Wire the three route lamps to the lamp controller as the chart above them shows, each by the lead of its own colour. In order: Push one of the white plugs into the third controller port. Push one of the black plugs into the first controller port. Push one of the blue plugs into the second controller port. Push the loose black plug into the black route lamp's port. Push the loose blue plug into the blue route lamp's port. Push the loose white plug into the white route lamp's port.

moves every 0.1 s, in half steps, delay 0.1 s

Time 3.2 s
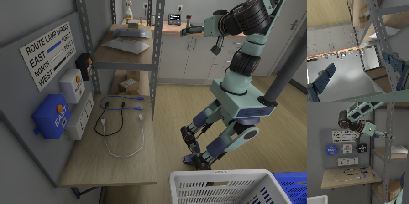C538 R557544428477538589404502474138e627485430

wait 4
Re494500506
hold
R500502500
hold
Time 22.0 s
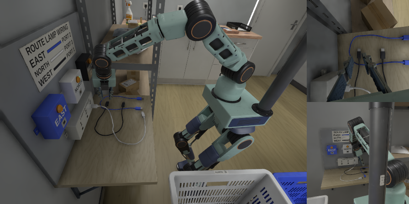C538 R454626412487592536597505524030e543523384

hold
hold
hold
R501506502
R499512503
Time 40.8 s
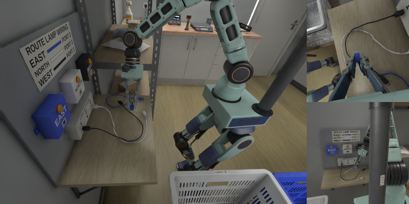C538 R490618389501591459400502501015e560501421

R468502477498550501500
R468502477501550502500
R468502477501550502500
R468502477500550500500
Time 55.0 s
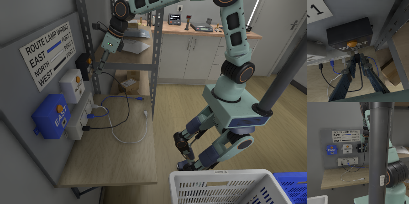C538 R449589416455589497494500600015e563500400

R486502499
R486502499
R483500499499500503500
R480502498
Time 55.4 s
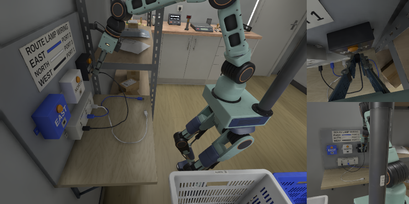C538 R446590416455589497494500600015e561502399

R477502497
R477502497
R477502497500500504500
hold
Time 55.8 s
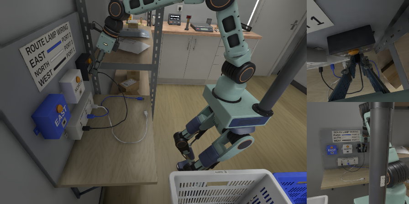C538 R445590416455589497494500600015e558503399

hold
R480502498
R485502498500500504500
R490502499499500503500
R497500499
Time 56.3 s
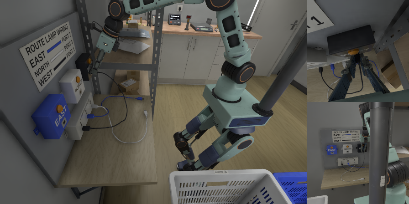C538 R445590416455589497494500600015e559503399

R500500500501500502500
R502500499500500500500
R503500501
hold
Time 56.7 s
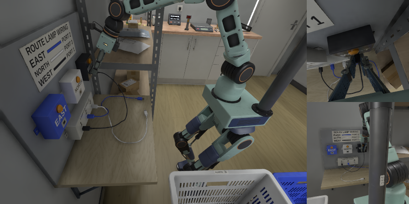C538 R445590416455589497494500600015e559503399

hold
R504500500502500499515
hold
R502498499
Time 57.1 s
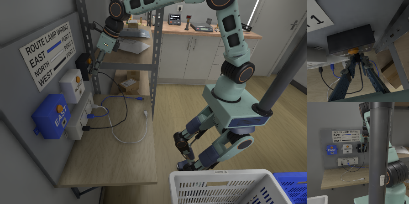C538 R445590416455589498494500600022e560502399

hold
hold
hold
R503496501
R507488500
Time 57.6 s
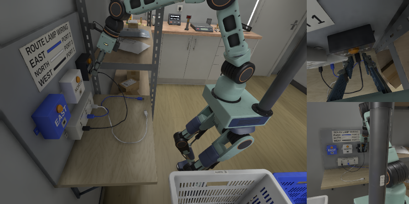C538 R445589416455589498494500600030e560502399

R513480502499504498500
R521474504499510498500
R528474509500520500500
R534478510500528500500e534484475
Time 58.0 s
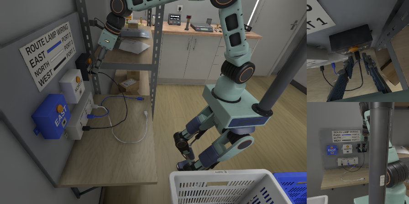C538 R448585416456590499497500600030e563500399

R538488512499538498500e530490465
R539496514499546498500
R540500516499550498500
R540500516499552498500
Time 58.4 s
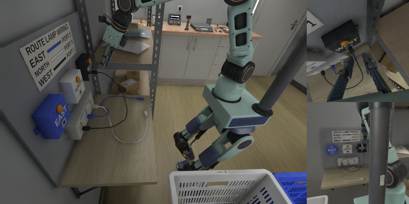C538 R456582419457590511525500597030e570498392

R540500516499552498500
R540502516499550498500
R540504516499550498500
R539508514499550498500e498522454
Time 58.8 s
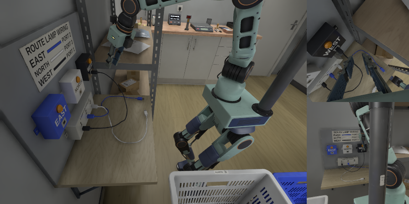C538 R465582422464590525559501580030e574499384

R537512515499550498500e491526454
R536516513499550498500e487528459
R533520513497550499500e483530464
R533524513497550499500
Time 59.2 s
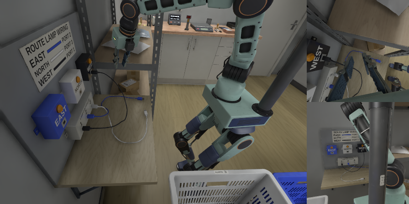C538 R473584425476590536585502552030e573504375

R533524513499550498500
R533524513500550500500
R533524513498550501500
R535524512498550501500
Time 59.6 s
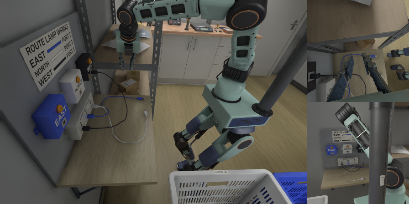C538 R481589428491590542599502516030e568510368

R534524514498552501500
R532526511497550499500
R528528509499550498500
R523530507500550500500
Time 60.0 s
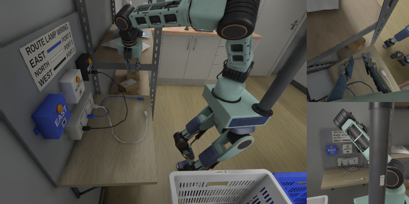C538 R488594431506591541597504478030e563517365

R515534505499550503500
R509538504499550503500
R505542501498552501500
R502542499498550501500e454546509
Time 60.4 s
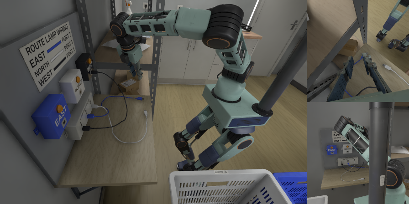C538 R492602432520591536582505442030e555525365

R502542499498550501500
R501542497499550503500
R500542500499550503500
R500542500501548502500
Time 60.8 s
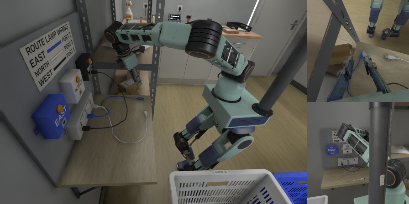C538 R493611432531592525553505416030e545534368

R500544500501542502500
R502544499501534502500
R500540500499522503500
R499536498498514501500
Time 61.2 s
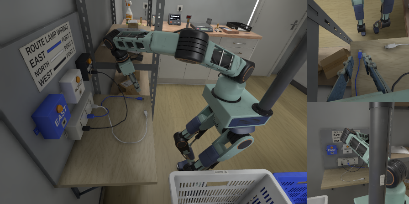C538 R493621432536592515524507403030e539541372

R500524500
R500514500
R500508500
hold
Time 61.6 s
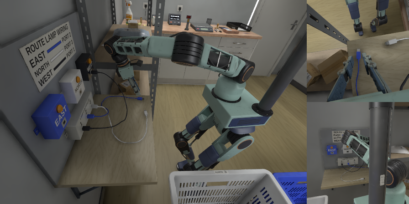C538 R493626432537592512517506402030e537543373

hold
hold
R503504501500502500500
R503510501
R504520502500502500500
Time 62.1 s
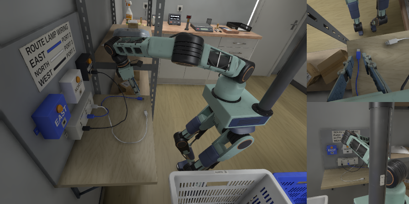C538 R493627432537592512517506402030e537544373

R507528503500504500500e496522493
R507532503e496522493
R505532501e496514498
R504526502
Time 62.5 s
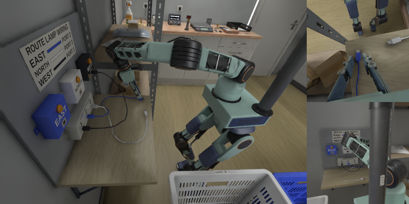C538 R494633432537592512515506401030e536547372

R503518501500502500500
R503510501
hold
R500502500
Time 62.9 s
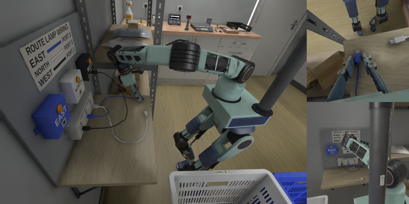C538 R495637433537592511514506401030e536549372

R500500500501500502470
hold
hold
hold
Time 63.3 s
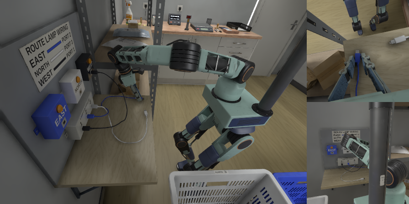C538 R495637433536592512514507401018e536549372

hold
hold
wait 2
R497496499
R496488498499498498500
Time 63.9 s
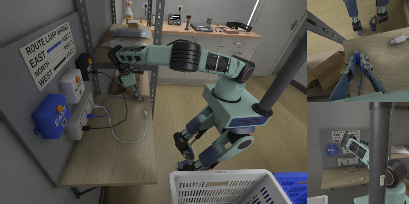C538 R495637433536592512514507401015e536549372

R499478494500494500500
R499472487500488500500
R501466474500480500500
R503462463502470499500
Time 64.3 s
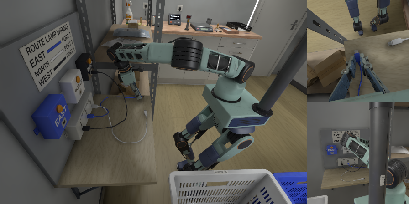C538 R495633431536592513519507402015e538546371

R509462453502460499500
R512464446500454500500
R511466444500450500500e562468448
R512466442500450500500e566470451
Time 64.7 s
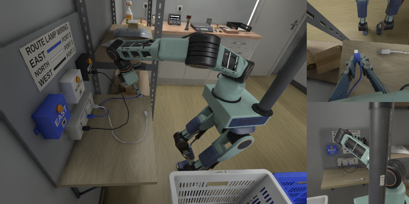C538 R496625421531592523545507411015e548539361

R512466442499450498500
R512466442501450497500
R509470441502452499500
R506472440500452500500
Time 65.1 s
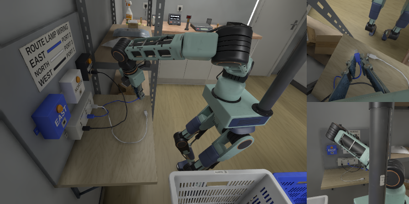C538 R498617409520592533576506435015e563531352

R505472439499452498500
R503474440499452498500
R502476438500452500500
R504476437500452500500
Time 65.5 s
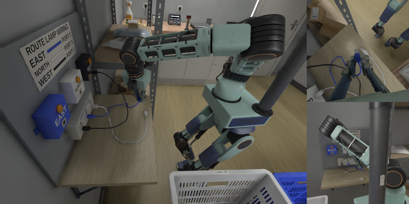C538 R499611395507592538595506468015e577524348

R502474438500450500500e557474498
R501476439498450501500e551474504
R492476437497450499500
R484476442500452500500
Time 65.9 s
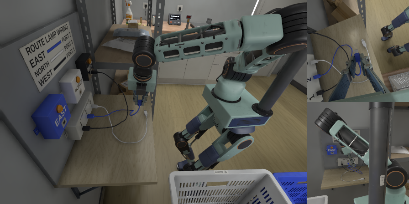C538 R499606381492592538600506506015e590518348

R474476446500452500500
R470476446500450500500
R464476447498450501500
R461476447498450501500
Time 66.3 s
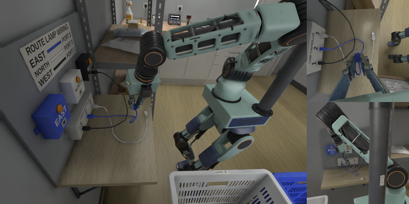C538 R494600369479592533591505542015e594513351

R462476448500452500500
R461476447500450500500
R461476447497450499500
R462476448497450499500
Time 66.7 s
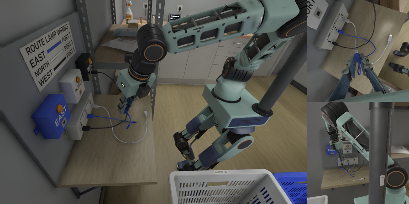C538 R486595357470593523568505573015e591509356

R461476447498450501500
R464476447498452501500
R461476447498450501500
R460478449498450501500
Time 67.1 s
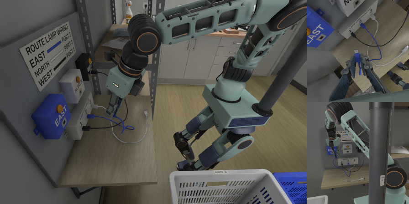C538 R478590345464593509537505593015e586507361

R460484457498454501500
R458490465498462501500e460514508
R455498476498470501500
R456506485500480500500
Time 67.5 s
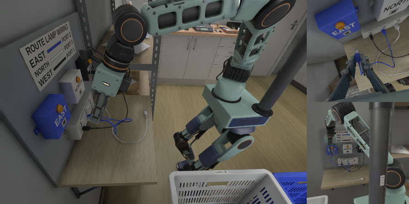C538 R468587335464593496504505600015e577508365

R463510492
R469510495498498501500
R477506497498498501500
R488504500
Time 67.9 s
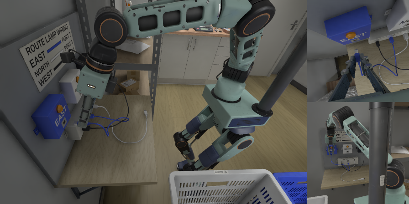C538 R460589333465593493494506600015e568513365

R496502500
hold
hold
hold
R496498500
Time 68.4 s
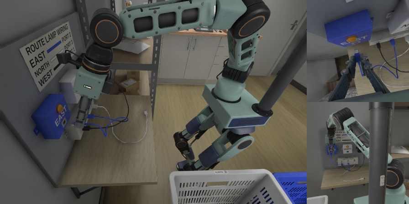C538 R458589333465593492494506600015e567514365

R492498502
R486500504
R480500505
R481500504
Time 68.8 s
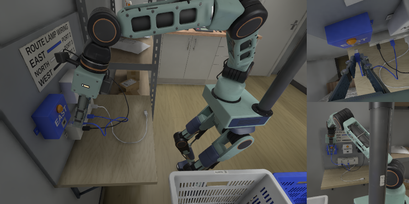C538 R456589333465593492494506600015e565515365

R483500503
R486500499501500502500
R485502498
R483502499
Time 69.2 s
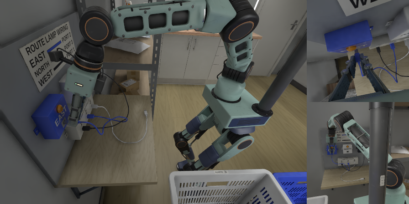C538 R453589334465593492494506600015e562518365

R481502500499500503500
R478502499
R476502498
R476502498
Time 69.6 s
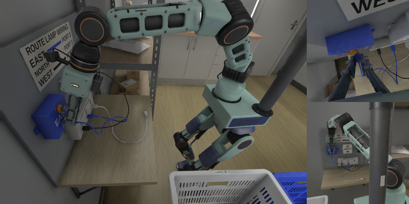C538 R450589334464593493494505600015e559520365

R478502499499500505500
hold
R477502497
R477502497499502505500
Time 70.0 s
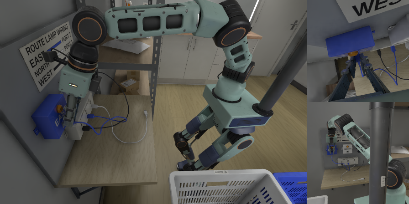C538 R450589334465593493493505600015e558521365

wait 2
R478502499
R483502499
R490502499499500503500
R496500500498500501500
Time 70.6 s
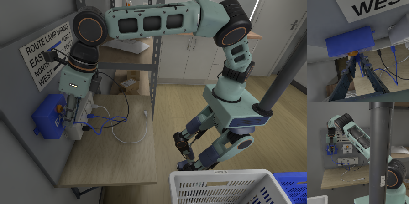C538 R450589334464593493494505600015e558521365

R500500500
R503500501500502500500
hold
hold
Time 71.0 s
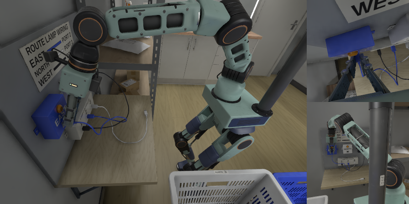C538 R450589334464593493494506600015e559520365

R503500501500500500515
hold
hold
R500500500
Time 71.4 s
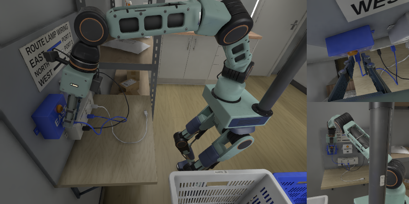C538 R450589334464593493494506600030e560520365

hold
hold
R503494501
R505488501
R511482507500504500500
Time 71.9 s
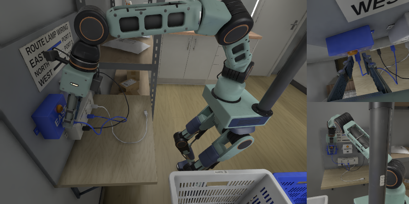C538 R451588334464593493494506600030e560519365

R520478514500508500500
R532480525500514500500
R541488541502522499500
R552502555502530499500e559466493
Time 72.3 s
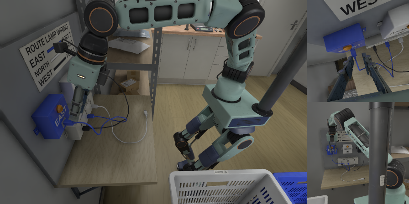C538 R456584338463593496502506600030e565514366

R558512565503538501500
R563518570503542501500
R563520574504544500500
R562522575504544500500
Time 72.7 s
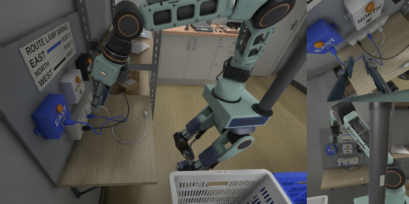C538 R469587352463593507530504595030e578507365

R562524572504544500500
R560528569503542498500
R561532571503542498500e535502481
R557534568503542498500
